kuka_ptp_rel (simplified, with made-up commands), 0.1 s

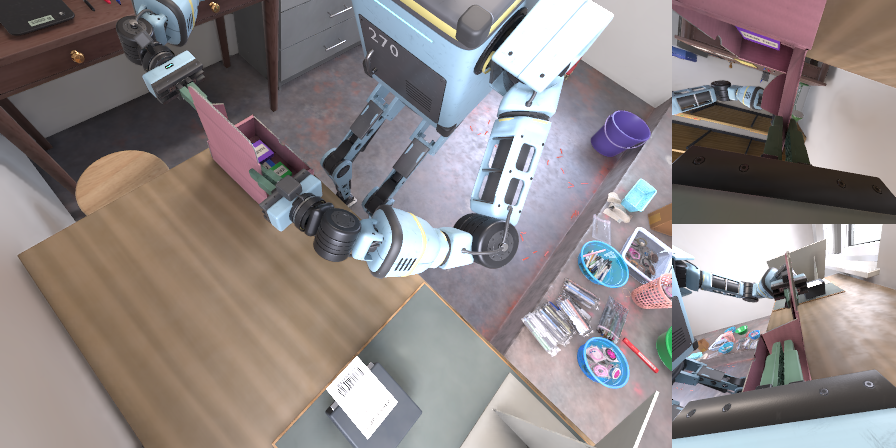R joints 82 53 -60 87 -32 66 -84, 519 -176 913, -9 98 -18, 99 7 -7, 4. L joints 74 33 -49 94 118 -49 119, 537 16 912, 4 -98 -18, 100 5 -6, 6. Torso joints 370. Base. Camera 741 332 1448, -40 -23 -89, -71 69 15

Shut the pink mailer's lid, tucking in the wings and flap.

R: PTP_REL {A1 -1.55, A2 1.07, A3 0.62, A4 2.22, A5 -0.28, A6 -1.50, A7 -2.02}
R: GRIP(6.5)
L: PTP_REL {A1 -1.38, A2 0.63, A3 0.48, A4 2.35, A5 -1.68, A6 1.37, A7 -3.21}
L: GRIP(0.1)
